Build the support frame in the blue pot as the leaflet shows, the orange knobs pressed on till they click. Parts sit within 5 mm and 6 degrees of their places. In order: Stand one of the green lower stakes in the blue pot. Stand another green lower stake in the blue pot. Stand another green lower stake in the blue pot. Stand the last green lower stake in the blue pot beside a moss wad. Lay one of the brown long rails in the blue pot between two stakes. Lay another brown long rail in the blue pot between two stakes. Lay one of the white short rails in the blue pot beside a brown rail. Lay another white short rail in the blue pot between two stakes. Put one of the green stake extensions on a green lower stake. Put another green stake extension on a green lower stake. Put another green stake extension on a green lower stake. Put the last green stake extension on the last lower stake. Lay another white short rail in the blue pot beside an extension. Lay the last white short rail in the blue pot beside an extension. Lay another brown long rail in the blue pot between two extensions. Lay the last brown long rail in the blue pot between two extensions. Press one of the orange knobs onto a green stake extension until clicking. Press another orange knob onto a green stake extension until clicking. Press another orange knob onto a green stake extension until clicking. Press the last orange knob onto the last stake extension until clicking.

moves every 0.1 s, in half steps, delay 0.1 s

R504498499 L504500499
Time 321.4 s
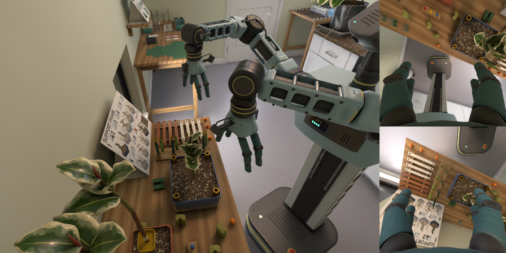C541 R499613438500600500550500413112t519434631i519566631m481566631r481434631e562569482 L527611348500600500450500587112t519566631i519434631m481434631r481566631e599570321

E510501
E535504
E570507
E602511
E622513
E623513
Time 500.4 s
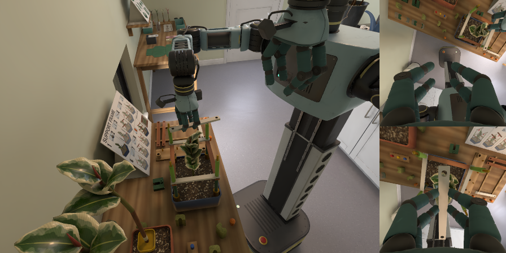C541 R491615378501600501469499595012t519488630i519515631m481514631r481486631e496569456 L546555341500600500455500589030t519523631i519477631m481477631r481523631e608521302

R496556372496530503500
R498556398496524503500
R502544431496516503500
R500530460
R500518482498504504500
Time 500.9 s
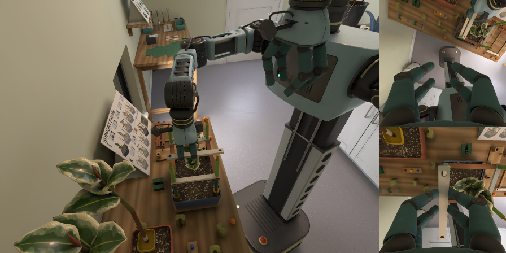C541 R491624355501600501487499599012t519488630i519515631m481514631r481486631e500572432 L546555341500600500455500589030t519523631i519477631m481477631r481523631e608521302

R499510493
hold
hold
hold
hold
hold
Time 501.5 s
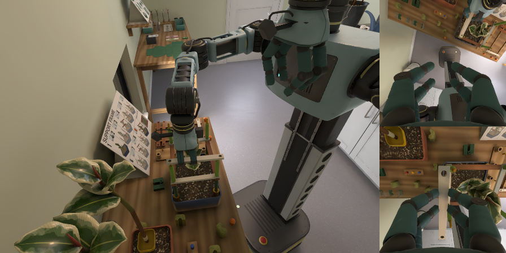C541 R490626353500600500488499599012t519488630i519515631m481514631r481486631e501573429 L546555341500600500454500589030t519523631i519477631m481477631r481523631e608521302

hold
R500498504
R501498507
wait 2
R501500503
R501500503
hold
R502500505
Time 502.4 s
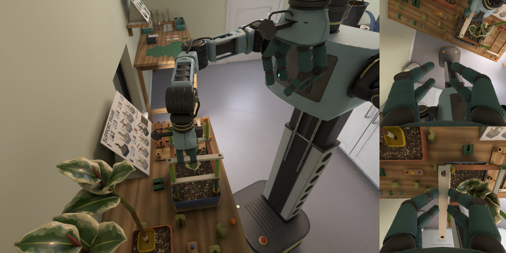C541 R490626354500600500488500599012t519488630i519515631m481514631r481486631e501573429 L546555341500600500454500589030t519523631i519477631m481477631r481523631e608521302

R500504518499498497500
R497512532
R496516534500496496500
R497518528
R498514517
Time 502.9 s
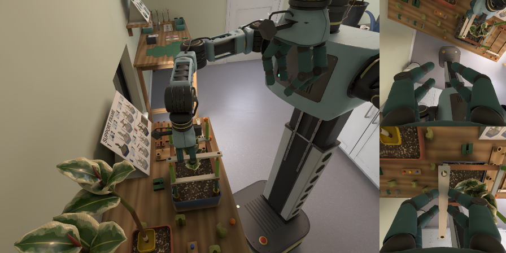C541 R490628357501600500486500599012t519488630i519515631m481514631r481486631e500574433 L546555341500600500454500589030t519523631i519477631m481477631r481523631e608521302

hold
hold
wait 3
R503500504
R503504504
R504506502
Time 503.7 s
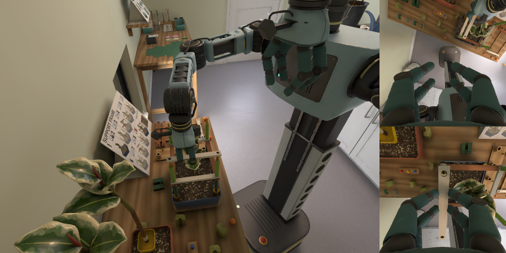C541 R489630359502600501486500599012t519488630i519515631m481514631r481486631e499575434 L546555341500600500454500589030t519523631i519477631m481477631r481523631e608521302

R502510501
R502510501
R501512503
R501512503
R501512503
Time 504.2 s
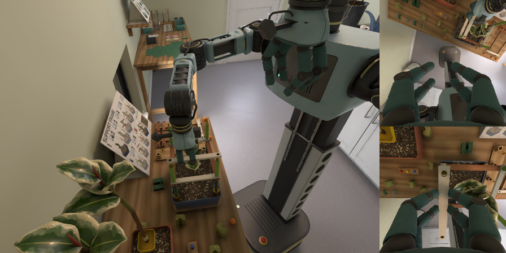C541 R489632359502600501486500599012t519488630i519515631m481514631r481486631e499576434 L546555341500600500454500589030t519523631i519477631m481477631r481523631e608521302

R501512503
R503512504
R503512504
R504512502
R502512501
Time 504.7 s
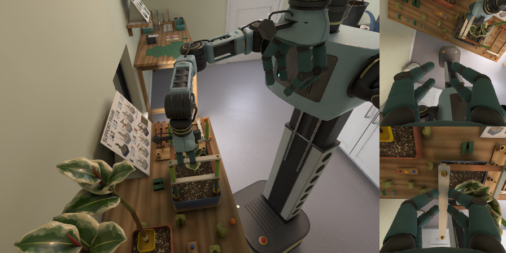C541 R489634359502600501486500599012t519488630i519515631m481514631r481486631e499577434 L546555341500600500454500589030t519523631i519477631m481477631r481523631e608521302

R502512501
R501512503
R501512503
R501510503
hold
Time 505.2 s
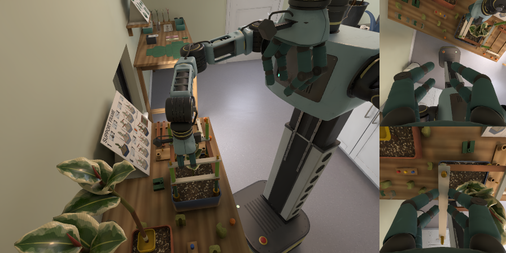C541 R490637359502600501486500599012t519488630i519515631m481514631r481486631e500578434 L546555341500600500454500589030t519523631i519477631m481477631r481523631e608521302

R501498503
hold
hold
hold
Rt500518492i500471483m500468481
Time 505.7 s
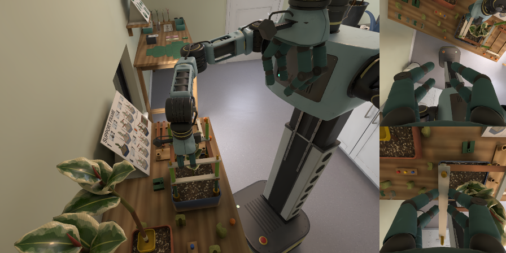C541 R489637359502600501486500599012t519488630i519515631m481514631r481486631e500578434 L546555341500600500454500589030t519523631i519477631m481477631r481523631e608521302

hold
Rt500512495i500480490m500478489r500520490
Rt500503499i500495498m500495498r500505498
R502498501t500499500i500502500m500502500r500498500
R502496501t500497500i500504500m500504500r500497500
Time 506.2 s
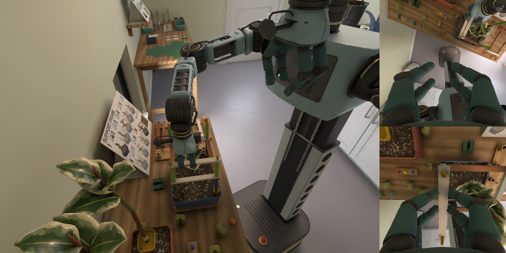C541 R489637359502600501486500599013t519487630i519516631m481514631r481486631e500578434 L546555341500600500455500589030t519523631i519477631m481477631r481523631e608521302

Rt500495500i500504500m500504500r500496500
Ri500503500
R503488504500498500500i500501500m500503500r500497500
R503464504499492502500t500498500i500501500
R500436509499482502500t500498500r500498500
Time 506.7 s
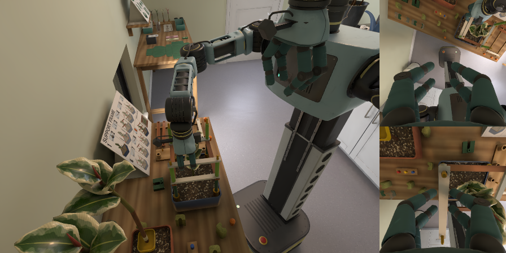C541 R489636359502600501486500599023t519482630i519520631m481519631r481481631e500578434 L546555341500600500454500589030t519523631i519477631m481477631r481523631e608521302

R499416524499464502500
R497410546500448500500t500498501
R494416573500436500500
R491432601500428500500
R490460630500424500500
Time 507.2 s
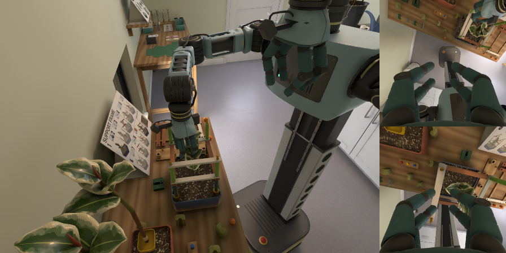C541 R489622364501600500462500592026t519479631i519521631m481521631r481479631e497571440 L546555341500600500454500589030t519523631i519477631m481477631r481523631e608521302

R491488648500422500500
R493518658503422499500
R496542660503424499500
R501564656503430499500
R506580649503434499500
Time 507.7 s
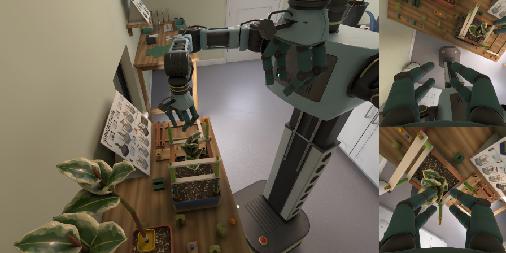C541 R487619391500600500420500561026t519479631i519521631m481521631r481479631e497571467 L546555341500600500454500589030t519523631i519477631m481477631r481523631e608521302

R513594641501440498500
R516602634501444498500
R521608630500450500500
R523610626502456501500
R526612624502460501500
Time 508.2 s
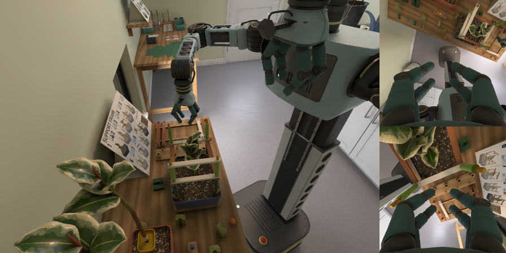C541 R489638420500600499403500523026t519479631i519521631m481521631r481479631e507575494 L546555341500600500454500589030t519523631i519477631m481477631r481523631e608521302

R528612620500466500500
R532612618500470500500
R534612618500474500500
R536612618500478500500
R539612617500482500500
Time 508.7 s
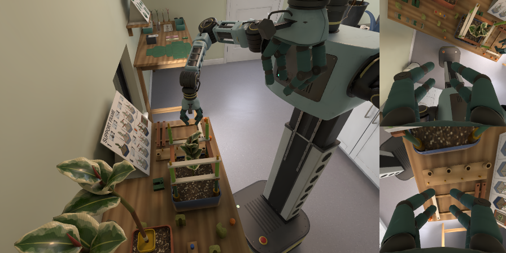C541 R494661444500600499400500499026t519479631i519521631m481521631r481479631e521576509 L546555341500600500454500589030t519523631i519477631m481477631r481523631e608521302

R542612616500486500500
R542606611502490501500
R539592599
R532574582
R523550557
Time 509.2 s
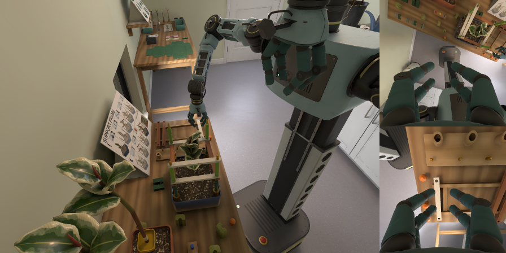C541 R501683466500600500401500489026t519479631i519521631m481521631r481479631e529574514 L546555341500600500454500589030t519523631i519477631m481477631r481523631e608521302

R514530534
R510514516
hold
hold
hold
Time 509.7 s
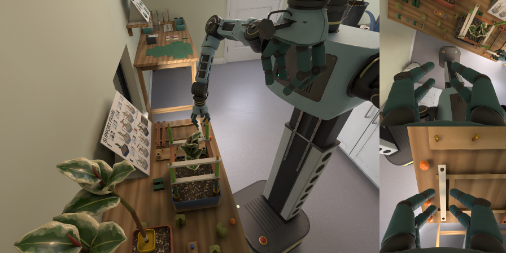C541 R504690474500600500401500489026t519479631i519521631m481521631r481479631e529575514 L546555341500600500454500589030t519523631i519477631m481477631r481523631e607521302

hold
hold
hold
R502498496
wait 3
R503504499
R504526497500498500500
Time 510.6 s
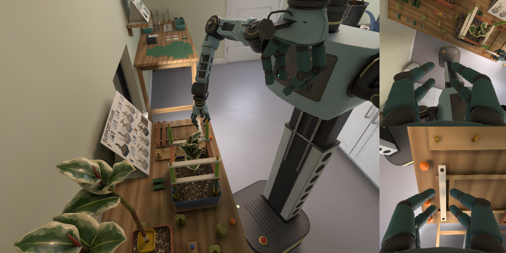C541 R504690474500600500401500489026t519479631i519521631m481521631r481479631e529575514 L546555341500600500454500589030t519523631i519477631m481477631r481523631e607521302

R505552498500496500500
R504570500
R504572500
R503558499e472534472
R503538499
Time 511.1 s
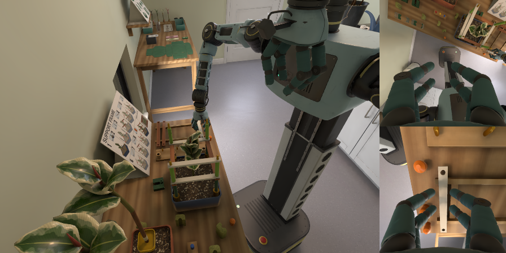C541 R505701474501600500401501487026t519479631i519521631m481521631r481479631e525581511 L546555341500600500454500589030t519523631i519477631m481477631r481523631e607521302

R501520498
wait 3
R502498501
hold
Rt500506500i500490500m500495500r500510500
R501498498
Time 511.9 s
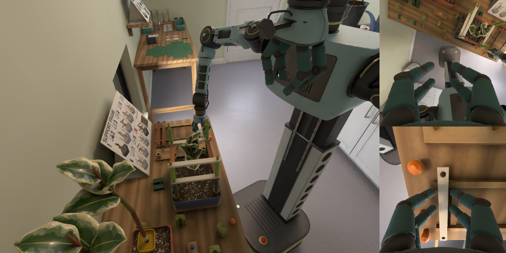C541 R505705474500600500401500487026t519479631i519521631m481521631r481479631e523584508 L546555341500600500454500589030t519523631i519477631m481477631r481523631e608521302

Rt500506500i500496500m500495500r500505500
Ri500498500m500495500r500501500
Rt500508497i500489496m500489496r500511496
Rt500515493i500476489m500478490r500523489
Rt500521489i500468481m500470483r500532481
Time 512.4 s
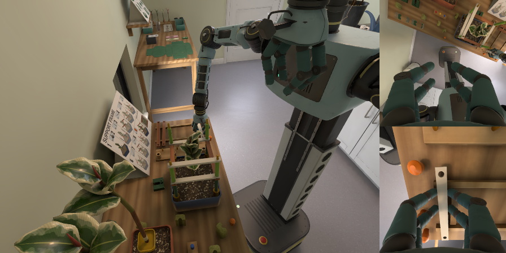C541 R504705474500600500401500487015t519484632i519515631m481516631r481485631e522584508 L546555341500600500454500589030t519523631i519477631m481477631r481523631e608521302

hold
Rr500530482
Rt500518491i500470482
R502488501
R502466501
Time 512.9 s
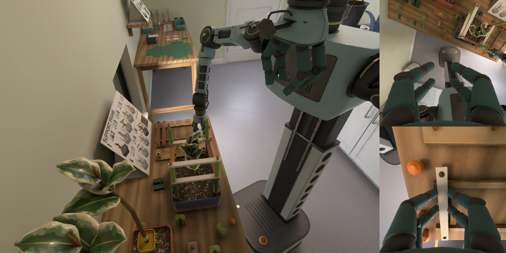C541 R505705474500600500401500487012t519486630i519514631m481515631r481487631e522584508 L546555341500600500454500589030t519523631i519477631m481477631r481523631e608521302

R500446496500504500500
R500436487500512500500
R496426469500532500500
R493414444500554500500
R488398422500574500500
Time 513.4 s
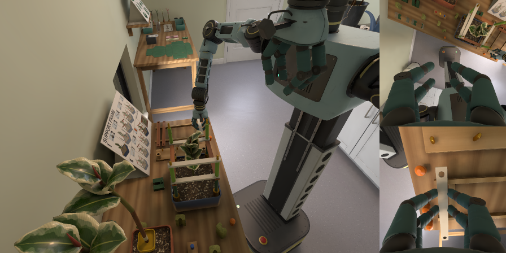C541 R504694471500600500400500497012t519486630i519514631m481515631r481487631e526579512 L546555341500600500454500589030t519523631i519477631m481477631r481523631e608521302

R488386406500588500500
R490380401500594500500
R497376402500596500500
R498372402500596500500
R499370405500596500500
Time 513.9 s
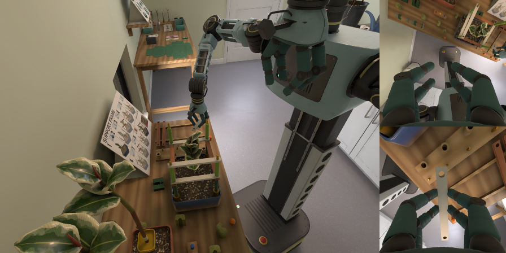C541 R501671453500600500416500554012t519486630i519514631m481515631r481487631e527575513 L546555341500600500454500589030t519523631i519477631m481477631r481523631e607521302

R495370405500596500500
R487374403500596500500
R480386409498590499500
R474404419498578499500e445500449
R474428437498560499500e454498454
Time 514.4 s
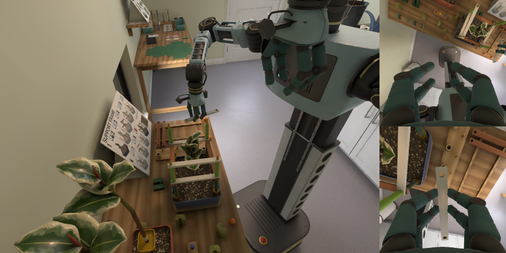C541 R499647435500600500465500594012t519486630i519514631m481515631r481487631e520575507 L546555341500600500454500589030t519523631i519477631m481477631r481523631e607521302

R480450456500540500500e465496464
R489472474500524500500e477496475
hold
R500494496
hold
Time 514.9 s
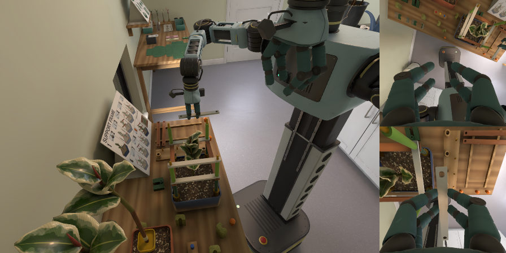C541 R495639427500600500488500599012t519486630i519514631m481515631r481487631e513574501 L546555341500600500454500589030t519523631i519477631m481477631r481523631e608521302

hold
hold
Rt500518492i500469481m500470483 B502496500
B508485500
B515471499
B521461499
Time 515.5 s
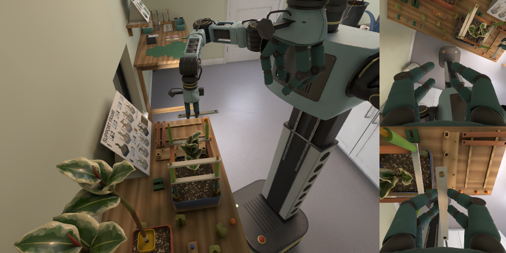C541 R493638428499600500488500599012t519486630i519514631m481515631r481487631e511574502 L544554342500600501454499589030t519523631i519477631m481477631r481523631e606521303

B522459498
B518466499
B510481499
hold
hold
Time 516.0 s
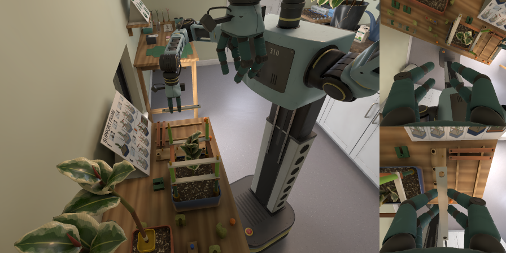C541 R475640442501600499489501599012t519486630i519514631m481515631r481487631e496574514 L525555356501600499455501589030t519523631i519477631m481477631r481523631e590521314

R514492489502500501500
hold
R488506510
hold
hold
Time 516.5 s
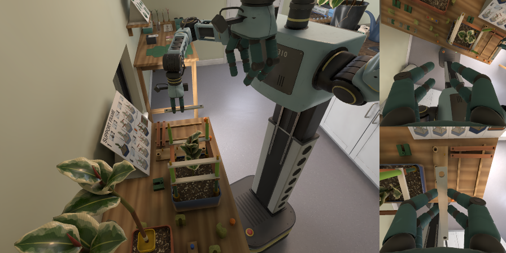C541 R478639440500600500489500599012t519486630i519514631m481515631r481487631e496574513 L528555353500600500455500589030t519523631i519477631m481477631r481523631e590521314

hold
hold
hold
hold
hold
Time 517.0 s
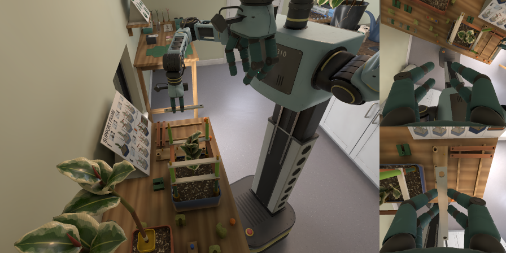C541 R478638440500600500489500599012t519486630i519514631m481515631r481487631e496574513 L529554353500600500455500589030t519523631i519477631m481477631r481523631e590521314

R506486476
R515470445t500517492
R523450406
R528440387
R526444387500498500500
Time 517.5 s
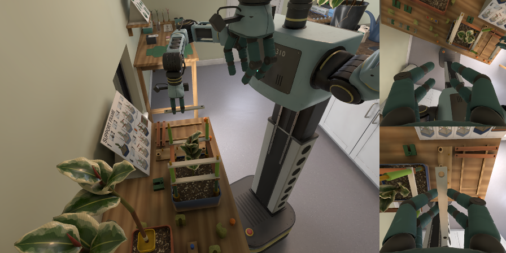C541 R480634431500600500489500599012t519486630i519513631m481515631r481487631e492575508 L528554354500600500455500589030t519523631i519477631m481477631r481523631e590521314

R521454405
R514470433
R510482458
hold
R505496491
